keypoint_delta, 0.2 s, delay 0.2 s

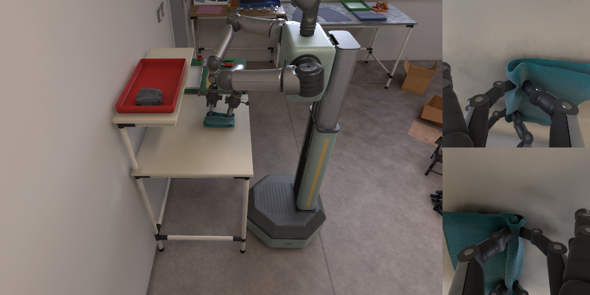R -89 1013 1442, -16 99 -5, 2 6 100, 5, tips 0 -14 143, 23 87 141, 0 9 145, -23 87 141. L 20 1012 1424, -30 94 13, -8 11 -99, 5, tips 0 17 142, 23 -93 137, 0 -6 147, -23 -96 135. Base. Camera 1039, -2 67 74, 100 2 0

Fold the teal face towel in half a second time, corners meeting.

R499473493501500506500499495t500521490i500499500m500469480r500496502 L500474492501501505500502495t500480491i500506505m500536475r500508506 B500500500
